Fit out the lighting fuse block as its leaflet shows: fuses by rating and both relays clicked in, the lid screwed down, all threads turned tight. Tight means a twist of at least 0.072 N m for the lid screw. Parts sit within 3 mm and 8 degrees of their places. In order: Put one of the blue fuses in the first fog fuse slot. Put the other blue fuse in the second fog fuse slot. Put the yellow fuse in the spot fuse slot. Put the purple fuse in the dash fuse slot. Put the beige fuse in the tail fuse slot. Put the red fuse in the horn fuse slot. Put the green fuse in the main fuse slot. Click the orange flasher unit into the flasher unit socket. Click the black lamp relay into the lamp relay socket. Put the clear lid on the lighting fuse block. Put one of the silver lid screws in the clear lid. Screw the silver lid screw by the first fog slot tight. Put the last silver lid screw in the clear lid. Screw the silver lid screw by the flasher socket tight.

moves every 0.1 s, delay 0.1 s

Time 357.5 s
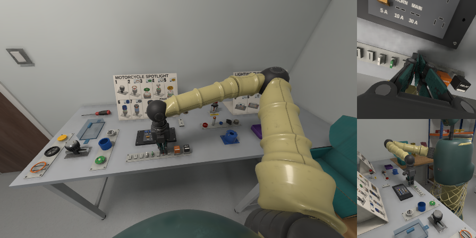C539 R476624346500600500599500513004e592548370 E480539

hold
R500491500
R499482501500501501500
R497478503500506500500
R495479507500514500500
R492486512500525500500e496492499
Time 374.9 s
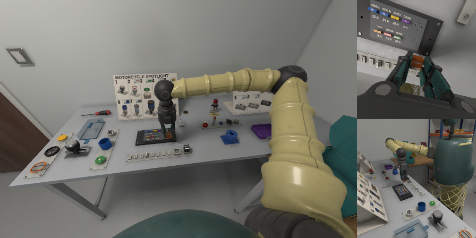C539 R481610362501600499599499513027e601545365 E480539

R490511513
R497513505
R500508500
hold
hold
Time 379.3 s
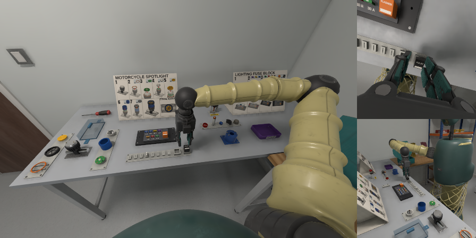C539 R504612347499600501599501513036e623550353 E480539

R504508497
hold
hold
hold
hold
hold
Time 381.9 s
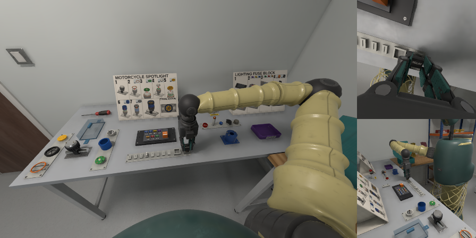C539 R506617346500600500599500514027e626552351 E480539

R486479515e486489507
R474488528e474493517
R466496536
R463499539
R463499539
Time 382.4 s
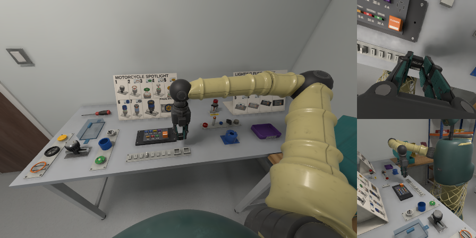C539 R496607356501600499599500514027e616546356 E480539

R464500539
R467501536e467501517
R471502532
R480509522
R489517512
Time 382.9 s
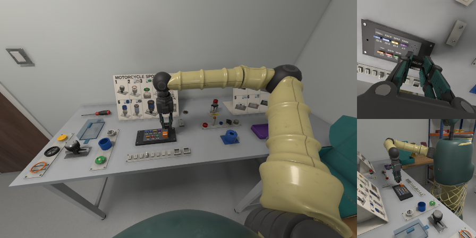C539 R478607377501600499599500514027e598545367 E480539

R496519505
R499515501
R499508499
hold
hold
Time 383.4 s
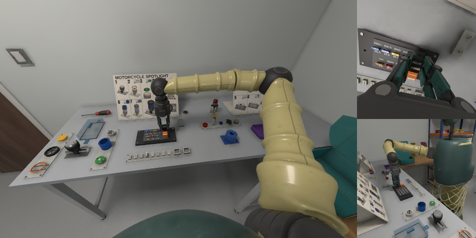C539 R475615380500600500599500514027e594547369 E480539

hold
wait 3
R501502500
R501504499
R501505499
R500506500
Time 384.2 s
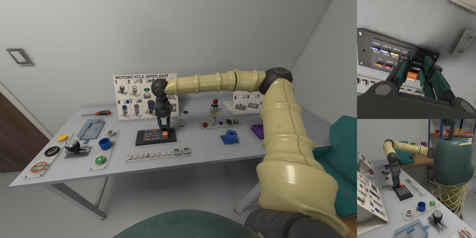C539 R475616380500600500599500514027e595548369 E480539

R500507500
R500508500
R500510500
R500511500
hold
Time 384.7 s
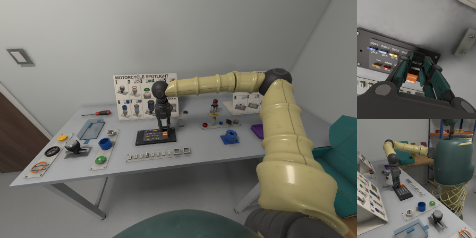C539 R475619380500600500599500514027e595549369 E480539

R500506500
R500503500
R500499500
hold
R500498500
hold
hold
R500500500
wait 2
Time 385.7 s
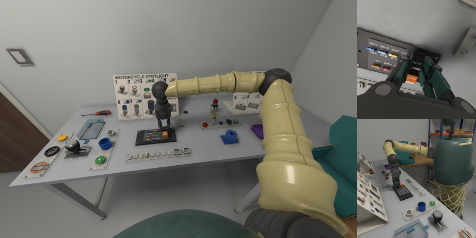C539 R475619380500600500599500514027e595549369 E480539

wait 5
R500500500500500500514
R500499500500500500509
hold
hold
hold
hold
R499489500
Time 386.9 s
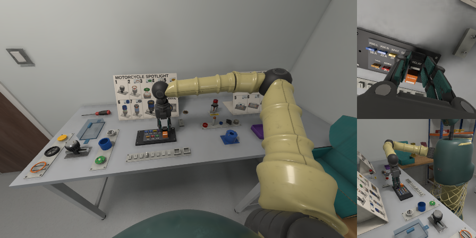C539 R475619380500600500599500514036e595549369 E480539

R499476500
R498462499501501500500
R495453499
R478454501
R460462503e460481508
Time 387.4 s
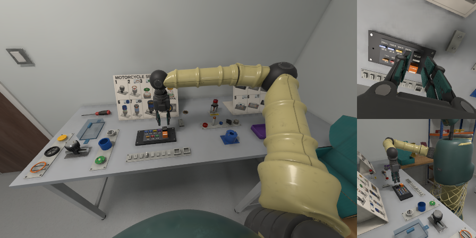C539 R474604380499600501599500513036e594541367 E480539

R444478504e445486513
R437493503e437492514
R434500503
R434501503
R434500503
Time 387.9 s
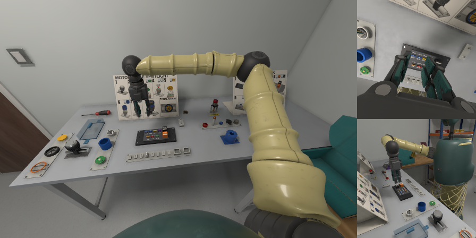C539 R445593382500600500599500513036e565534373 E480539

R434501503501501500503
R434502504501501500503
R434502504
R433501504
R433500504
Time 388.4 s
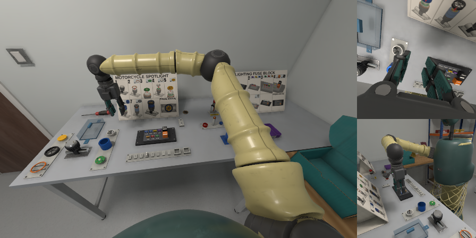C539 R409593384501600500599499512039e528534373 E480539

R434501503
R435502503501501501500
R439502504
R445504503
R456508502
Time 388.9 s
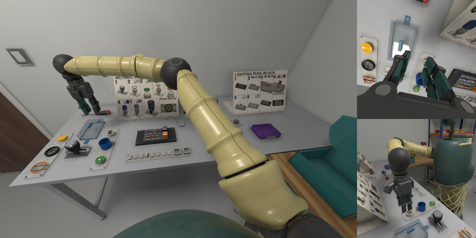C539 R374593387501600499599499512039e491539364 E480539

R469513502
R481519502
R491525502
R497524502501500501500
R499518501
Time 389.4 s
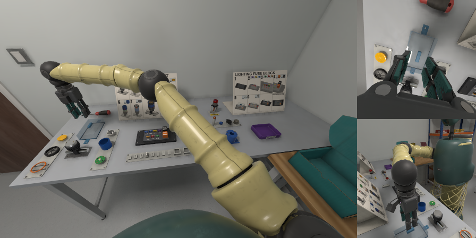C539 R358601388501600500599499511039e474546356 E480539

R500510500
hold
hold
hold
hold
hold
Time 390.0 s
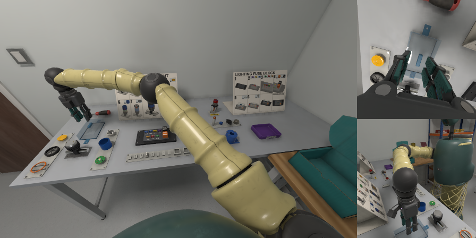C539 R358606388500600500599500511039e474549357 E480539

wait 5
R504508497500499500493
R508516496500499500491
R508520497500499500500
R505518498
R501516498
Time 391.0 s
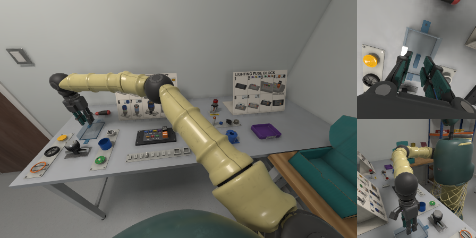C539 R360613386500600500599500513030e477551360 E480539

R500513499
R500508499
hold
R500499500
R500499500500500500470
hold
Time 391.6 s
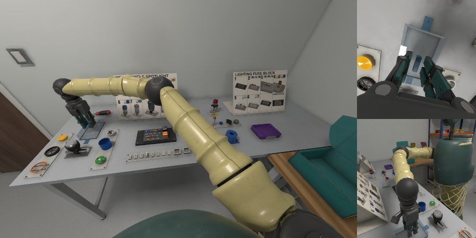C539 R361617386500600500599500513030e478553361 E480539

hold
hold
hold
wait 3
R500490500
R500479500
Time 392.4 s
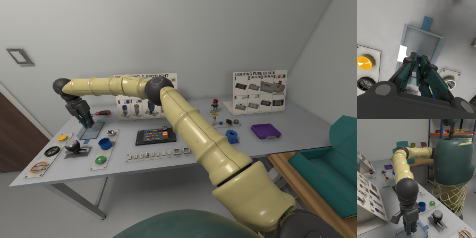C539 R361617386500600500599500513011e478553361 E480539

R501466500
R501457500
R503448500
R509443498500502500500
R528452496500512500500
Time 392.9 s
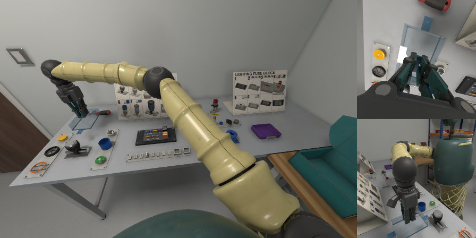C539 R362595386500600500599500513011e479544358 E480539

R547466494500522500500
R559483494499527500500
R564494493498528500500
R564500492499528499500
R565501492499529499500e565481510
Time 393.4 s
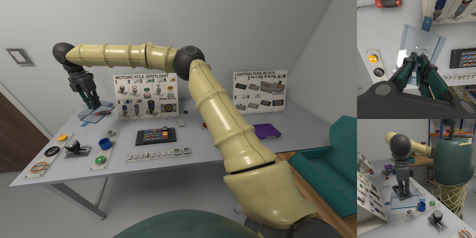C539 R390582382499600501595501469011e506529366 E480539

R565500492498529499500
R566500491498529499500
R566501492499529499500
R565500492499528500500
R565500492499528500500
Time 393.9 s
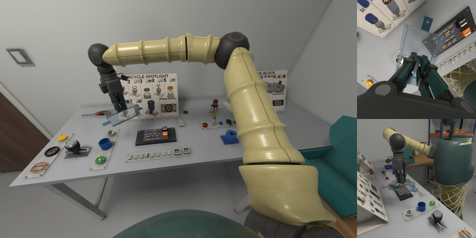C539 R426582378500600501565501424011e542520369 E480539

R564501492499529499500
R559503492499528499500
R550506493499525499500
R537512495499518499500
R526519497499512499500
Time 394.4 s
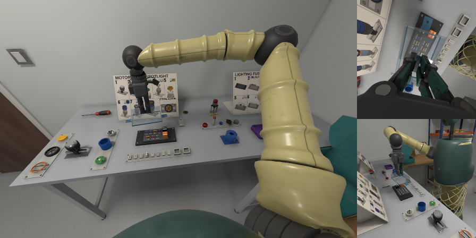C539 R456584374499600500521501402011e574515363 E480539

R516524498
R508526499
R503527499
R500527499
R500523499
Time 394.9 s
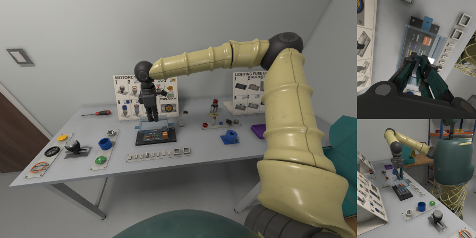C539 R463598373500600500514500401011e581520363 E480539

R500517500
R500509500500501500500
hold
hold
hold
hold
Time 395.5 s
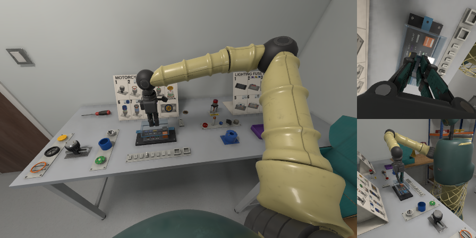C539 R463604373500600500513500401011e580522365 E480539

hold
hold
R499506499
R499513499e499509504
R500517500
R500517500
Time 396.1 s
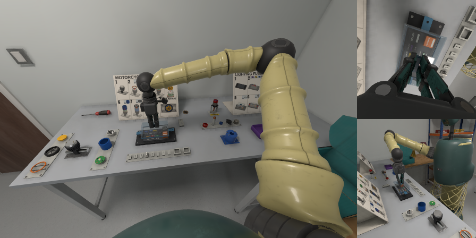C539 R463608373500600500513500401011e580524366 E480539

R500514499
R500509499
R500507500
R500506500
R499504499
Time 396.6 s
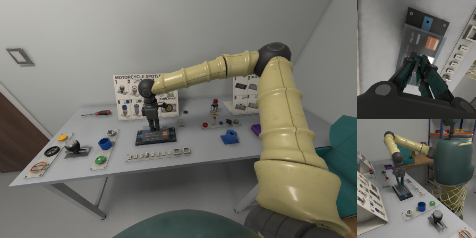C539 R463614373500600500513500401011e579527367 E480539

hold
hold
hold
R500501500500500500514
R500500500500500500512
hold
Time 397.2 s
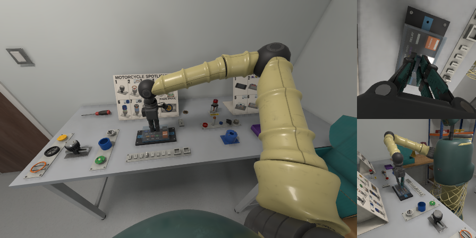C539 R463614373500600500513500401018e579527367 E480539

hold
hold
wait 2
R500491500
R501484501500499500500
R508484504500491500500
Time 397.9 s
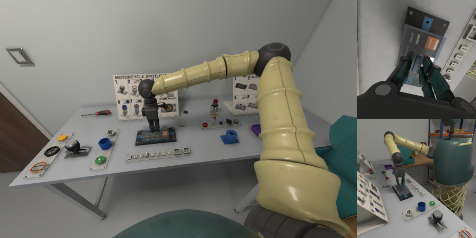C539 R463613373500600500513500401024e579527367 E480539

R517489508500481500503
R525494513500471500500
R529498516500465500503
R531500517500463500500
R532500517500462500500
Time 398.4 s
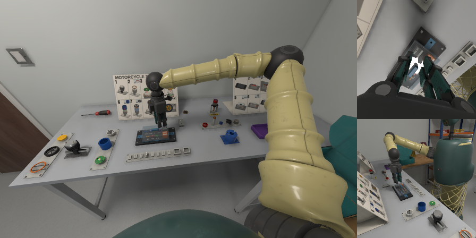C539 R473608378500600500552500414028e591530364 E480539

R532500517500462499500
R532500517500462499503e528518493
R531500517500462500500
R531501516500463500500
R527503514501465500500
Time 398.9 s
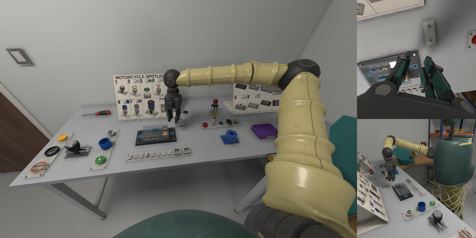C539 R491608388500600500595500470031e608539360 E480539

R522507512501469500500
R515514508500481499500
R508520504
R502520501
R500515499
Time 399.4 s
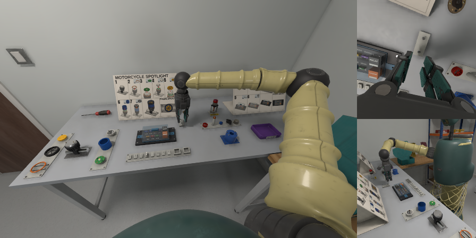C539 R502614393500600500599500514031e616546357 E480539

R500509499
hold
hold
hold
hold
hold
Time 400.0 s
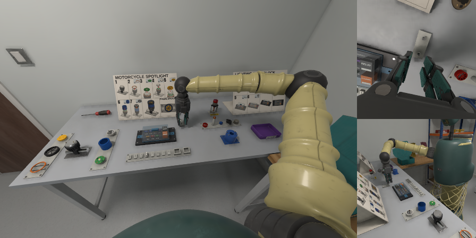C539 R502618393500600500599500513031e616547357 E480539

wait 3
R500505499500500500487
R500511498
R500513499
R499510500e501508502
R499505499
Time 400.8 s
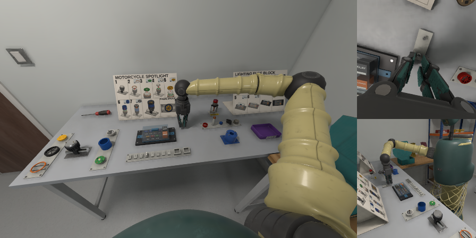C539 R502623393500600500599500514018e616548358 E480539

hold
hold
R500500500500500500482
hold
hold
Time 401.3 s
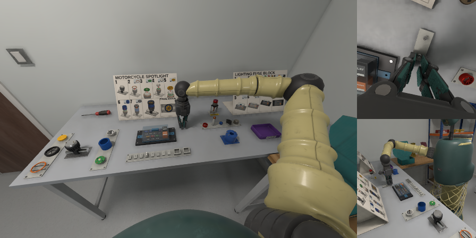C539 R502624393500600500599500514008e616550358 E480539

hold
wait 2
R499491500
R499480500
R499469499
R496465497
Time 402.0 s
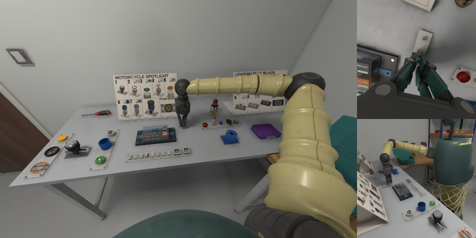C539 R502620393500600500599500514008e616548357 E480539

R479470491500502500500
R461478483500504500500
R449488478500505499500
R446496475500505500500e455487519
R445500474500505501500e453490518
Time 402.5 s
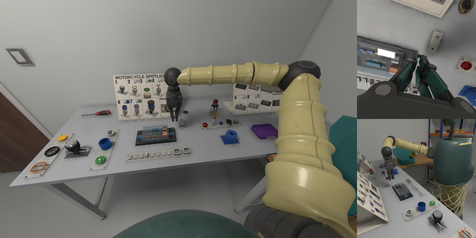C539 R487606387500600500600500508008e604539361 E480539

R444500475500506501500e450489516
R444500475500506501500
R445500475500505501500
R447500476500505501500
R450501477500505501500
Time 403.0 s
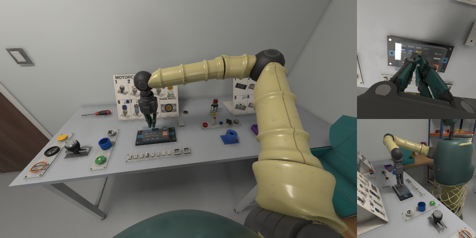C539 R457606373500600500600500498008e576532370 E480539

R460507482500504501500
R472515488500503500500
R487523495
R495527498
R499524499
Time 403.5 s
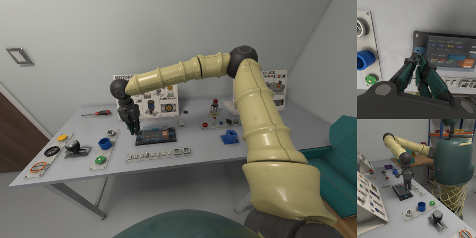C539 R438612365501600500600499491008e555531373 E480539

R501518500
R501509500
R500502500
hold
hold
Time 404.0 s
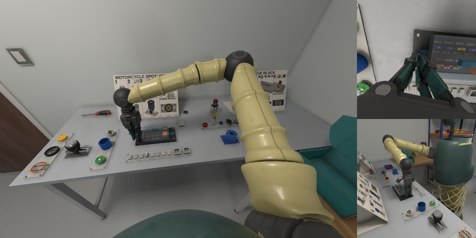C539 R438620365500600500600500491008e554534375 E480539

R500500500
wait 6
R500501500
R501502501
R501504500
R500504500
R499505500e501507503
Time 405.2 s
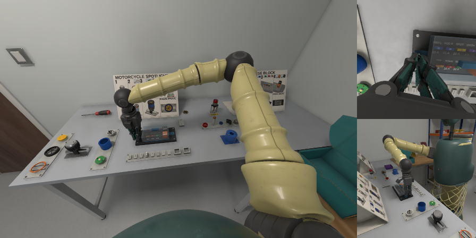C539 R438621365500600500600500491008e554535375 E480539

R499505500e500505502
R500503500e501502501
R500500500
R500500500
hold
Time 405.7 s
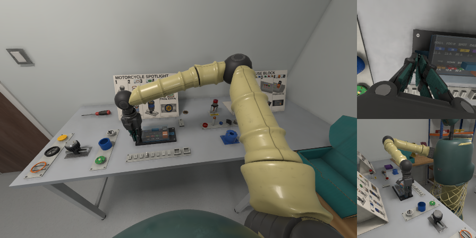C539 R438623365500600500600500491008e554537375 E480539

hold
R500502500
R499503500500504501500
R496502502500522501500
R493501503500541500500
R492501505501550500500
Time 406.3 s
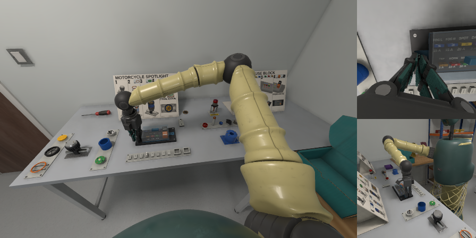C539 R437624365500600500595500469008e554536375 E480539

R492501506501552500500
R494501508501553500500
R495502509501554500500
R497502509501554500500
R499501510501555500500
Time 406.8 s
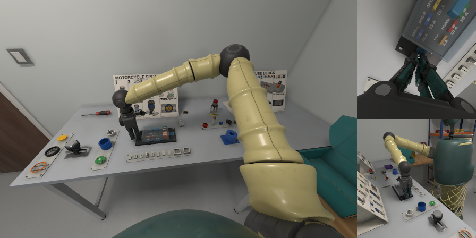C539 R434624369500600499525499403008e548529373 E480539

R501501510501555500500
R503501509501555500500
R505501509501556499500
R506501507501555499500e497482491
R507501506502551499500
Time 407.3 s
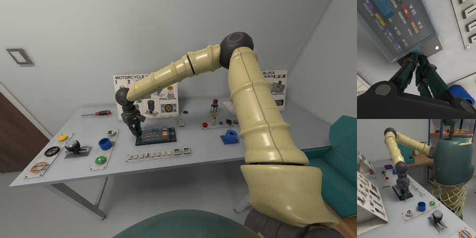C539 R435624373500600499428499431008e546520369 E480539

R505501504501532499500
R501501501501509499514
R497501499501479499506
R494501495501455500506
R494500494500446500500
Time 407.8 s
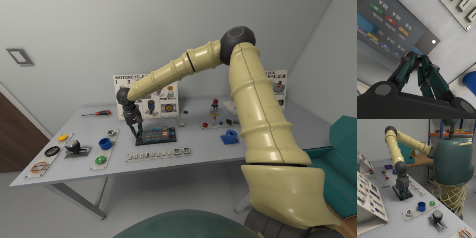C539 R436624374501600500418501443014e545516367 E480539

R494499492500444500500
R495500491500444500500
R498501490500445500500
R500500490500445500500
R502500491499447500500
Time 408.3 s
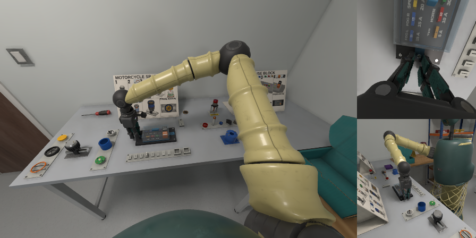C539 R434624369500600501509501400019e547526372 E480539

R504500492499447500496
R506500493500447500500
R506500494500448500500
R507500495500449500500
R507500497500453500500
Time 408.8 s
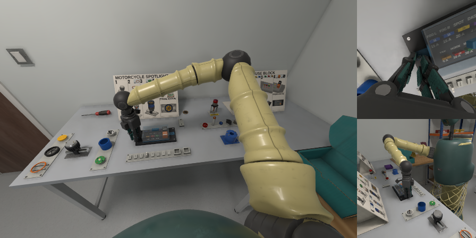C539 R436624365500600500589500455015e552534375 E480539

R505500498500469500500
R501500499500492499485
R496500501500519499500e495499500
R493500502500541500500
R492501504500550501500
